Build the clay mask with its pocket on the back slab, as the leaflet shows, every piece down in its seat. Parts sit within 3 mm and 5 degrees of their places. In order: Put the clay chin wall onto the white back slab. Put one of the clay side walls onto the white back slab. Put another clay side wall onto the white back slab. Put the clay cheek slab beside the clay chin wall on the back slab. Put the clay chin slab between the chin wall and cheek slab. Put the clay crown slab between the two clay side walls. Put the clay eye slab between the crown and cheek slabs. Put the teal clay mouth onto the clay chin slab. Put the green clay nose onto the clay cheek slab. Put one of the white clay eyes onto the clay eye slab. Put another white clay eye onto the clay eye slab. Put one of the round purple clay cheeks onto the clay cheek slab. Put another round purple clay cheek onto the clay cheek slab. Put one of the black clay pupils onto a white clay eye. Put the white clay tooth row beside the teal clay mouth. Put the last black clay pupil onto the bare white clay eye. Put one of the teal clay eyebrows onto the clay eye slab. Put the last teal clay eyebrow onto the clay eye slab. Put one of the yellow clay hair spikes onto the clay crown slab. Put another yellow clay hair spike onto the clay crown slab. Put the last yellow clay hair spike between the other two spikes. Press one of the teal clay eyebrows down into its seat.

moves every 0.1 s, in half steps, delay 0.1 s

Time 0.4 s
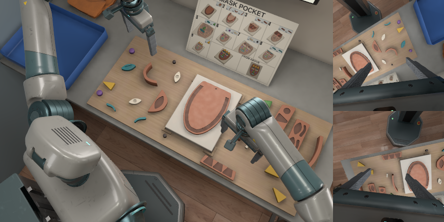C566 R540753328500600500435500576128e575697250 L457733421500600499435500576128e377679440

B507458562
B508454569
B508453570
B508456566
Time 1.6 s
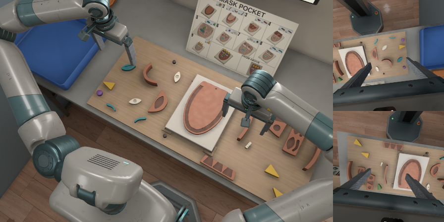C566 R545753347500600500414500551128e605697287 L436733407500600500414500551128e353679398

hold
hold
hold
hold
R502506501 L500506500500508500500
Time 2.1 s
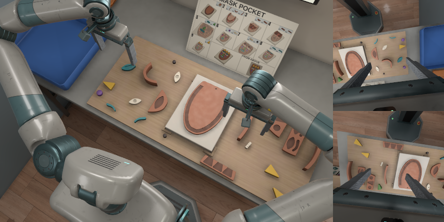C566 R546753347500600500414500551128e605697287 L437733407500600500414500551128e353679398

R506518506 L503516503500518500475
R514538513500498500500 L509536510500540500500
R520558522500496500475 L514554515500558500460
R527582533 L516574520500580500475
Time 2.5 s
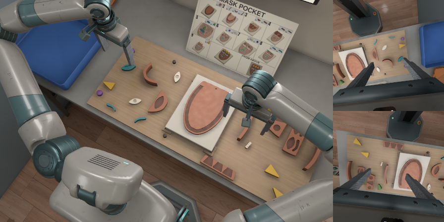C566 R546756348500600500414500550128e605699287 L437735408500600499419500558103e354680399

R532600541500494500461 L519588526500594500470e516546522
R537612545502494501500 L520596528501602498500e518546521
R539618547503492499475 L520598528503604499475e518548521
R541620546503494499500 L521598526503606499500e523546520
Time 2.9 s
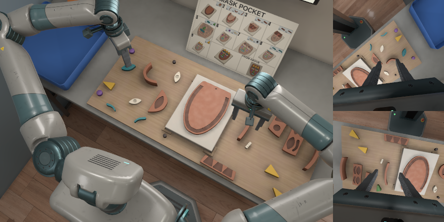C566 R551770354499600499412500548077e605708289 L440749412500600499455501589053e356687402

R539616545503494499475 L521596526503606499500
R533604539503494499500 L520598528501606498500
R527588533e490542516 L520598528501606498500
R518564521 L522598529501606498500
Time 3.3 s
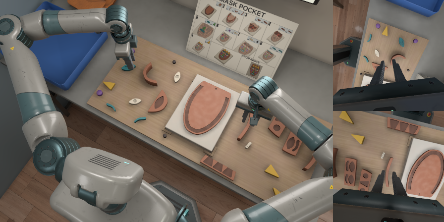C566 R558790362500600499411500545027e604718291 L443765417500600499513501599028e359695405

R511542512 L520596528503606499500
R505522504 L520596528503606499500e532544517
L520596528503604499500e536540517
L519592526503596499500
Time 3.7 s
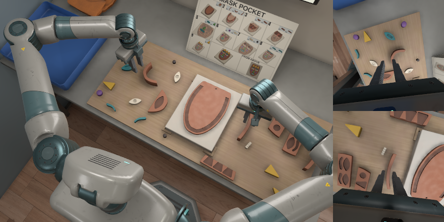C566 R560799365500600500410500544027e603722292 L447781422500600499567501575028e363703408

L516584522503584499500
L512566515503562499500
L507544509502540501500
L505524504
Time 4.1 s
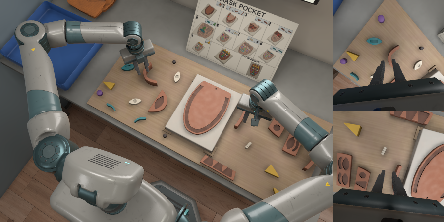C566 R560799365500600500410500544027e603722292 L450796426500600500594500534028e368709410

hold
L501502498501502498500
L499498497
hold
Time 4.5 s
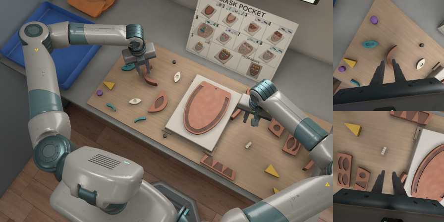C566 R560799365500600500410500544027e603722292 L450799427500600500597500526028e369711411

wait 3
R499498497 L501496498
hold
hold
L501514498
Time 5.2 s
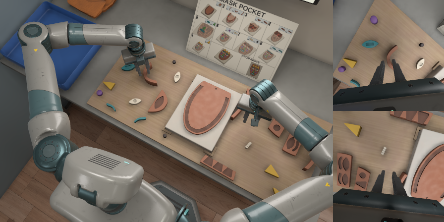C566 R560799365500600500410500544027e603722292 L450799427500600500597500525028e369711411

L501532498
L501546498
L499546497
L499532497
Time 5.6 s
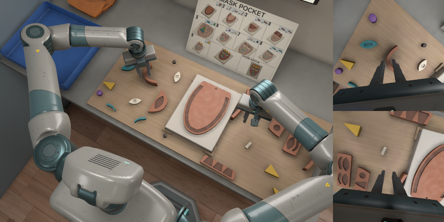C566 R560799365500600500410500544027e603722292 L450804427500600500597500525028e369713411

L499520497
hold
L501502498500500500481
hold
